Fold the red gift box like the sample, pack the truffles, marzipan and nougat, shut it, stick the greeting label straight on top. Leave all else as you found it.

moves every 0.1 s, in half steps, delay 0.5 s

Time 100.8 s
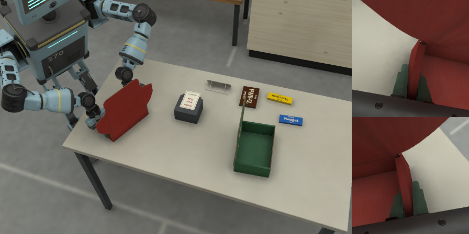C551 R392853514532589468430499428009e311768506 L434852551532589468429500430010e444764629

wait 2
R500500500500500500523 L501502498497502498522
hold
L503504499
hold
R500500500 L502502501
R497488505499500497500 L497488505
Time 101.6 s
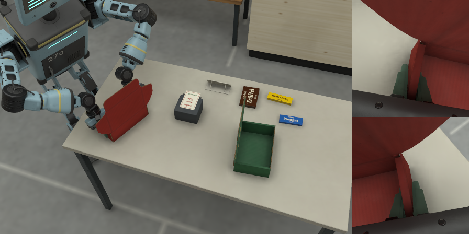C551 R392853514532589468430499428009e311767506 L434852551532589468429500430010e444764629

R492466512 L488464514
R478428522500502500500 L479426524502500501500
R462402528503504502500e464434496 L472404534503500502500e503434535
R448402521506502506500e448432495 L477404545504500505500e502434544
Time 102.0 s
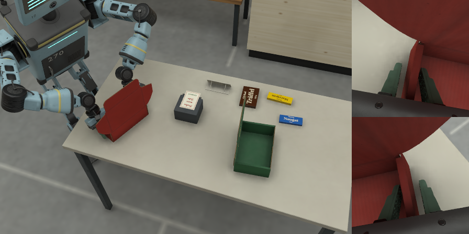C551 R392853514532589468430499428032e311767506 L434851551532589467428500430032e445764629

R435420505509502508500e435448493 L490420558507500507500e508446560
R417446481513502513500e415468487 L514442577514500512500e517466583
R405464466516500516500e401482487 L532460593516500516500e520482600
R398478461519500518500e398494490 L543474605518500519500e518494610
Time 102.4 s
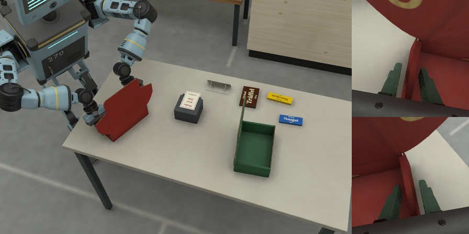C551 R390845516533589468430500429032e308763505 L431844554532589467428500430032e445759633

R412482470519504518540e417498495 L544478604518500517500
R460492499517508514540 L534486578513500513500
R511500531514514512540 L523492549511500509500e506516552
R554510560513520509540 L513498523e504516522
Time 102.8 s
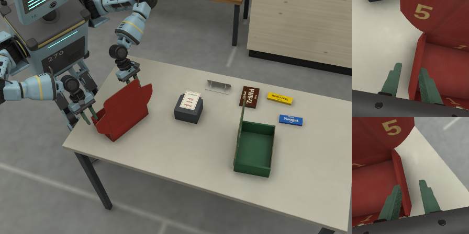C551 R376827517527592472429500430032e294751503 L429826567527592472428500430032e447747646

R577514575512522508540
R586514584510522507528
R588512585509524504500e615500533
R587512582509524504500e609502541
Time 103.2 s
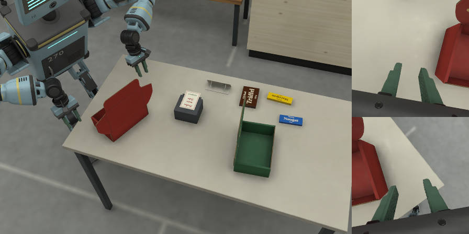C551 R359823512516597484427501432053e278751502 L438821587517597482428500430032e450747668

R587514582510522507500
R588516585510522507500
R584512580508522506500
R561510560505516503500
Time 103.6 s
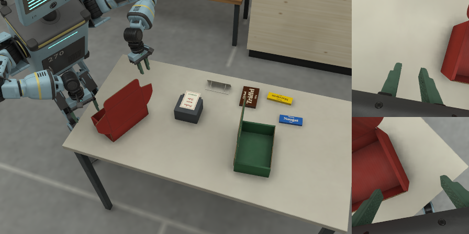C551 R374826527508599491417502444110e300750505 L439820590515598485428500430032e451749671

R538504537503510502500
R516502516
hold
hold
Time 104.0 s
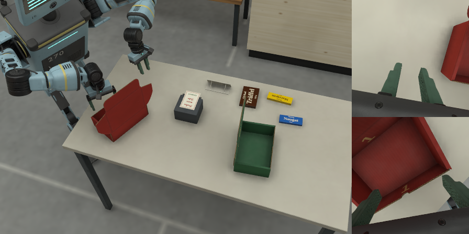C551 R395829547502600498408501462110e329754519 L439820590515598485428500430032e451749671

R500500500
hold
hold
hold
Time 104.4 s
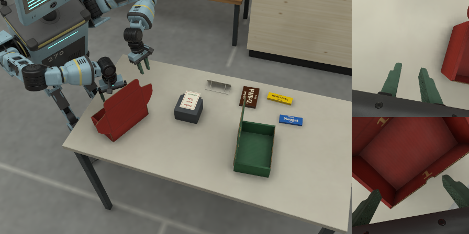C551 R402830554499600500405499468110e334756523 L439820590515598485428500430032e451749671

R499498502
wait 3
B498502500
B493506498
L501500503 B486511496
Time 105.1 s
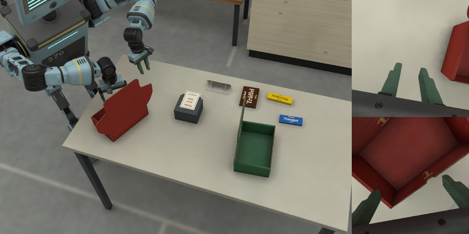C551 R402830554500600500405500468110e334756523 L439821590515598485428500430032e451749671

B479517493
B473523492
B468528490
B464531489
B461534488
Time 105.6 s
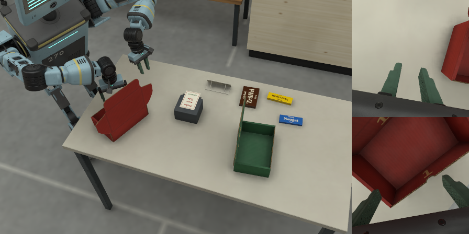C551 R402830555500600500405500468110e334756525 L439821591515598485428500430032e451749672

B458535487
B457536487
B458536487
B460535488
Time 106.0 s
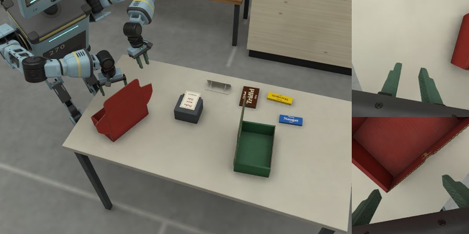C551 R399830570500600500404500471110e330756544 L437821604514598485426500432032e451749687

R501502498 B462532488
B466529489
B471525491
B476520493
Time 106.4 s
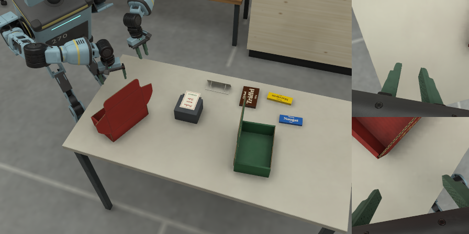C551 R396830588500600500403500474110e326756561 L435821621514598484424500435032e452749701

B482515495
B489510497
hold
B499502499
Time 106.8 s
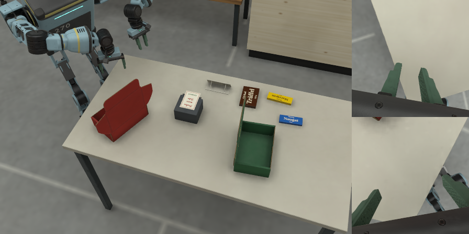C551 R394830607500600500403500478110e323756583 L434820639513598484422500438032e454749718

B500503498
B499507497
B499511497
B499514496
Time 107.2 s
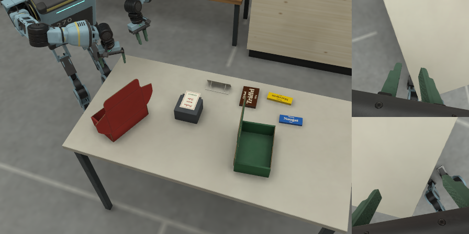C551 R393830617500600500402500479110e322756594 L434820648513598483421500439032e455749727

B499517495
B498520494
B498522493
B498524492
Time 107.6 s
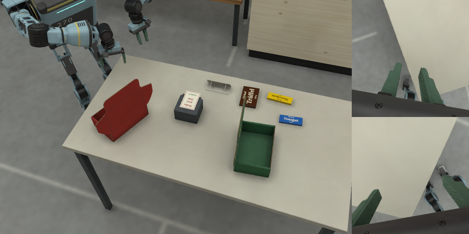C551 R393830617500600500402500480110e322756595 L435820648513598484420500440032e456749727

B499527491
B499529491
B498531490
B498533490
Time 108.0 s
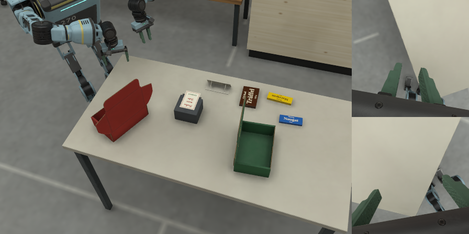C551 R398830621500600500402500481110e327756601 L440821651513598483419500441032e464749730

B498535489
B498536489
B498537488
B498538488
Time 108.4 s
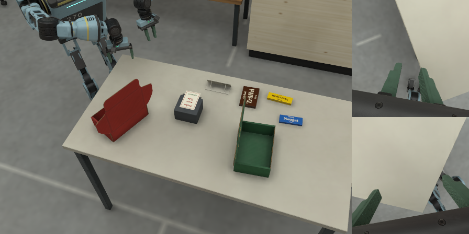C551 R404830626500600500401500484110e332756606 L447821655512598483418500443032e471749733

B497539488
B497539488
B498540487
B498540487
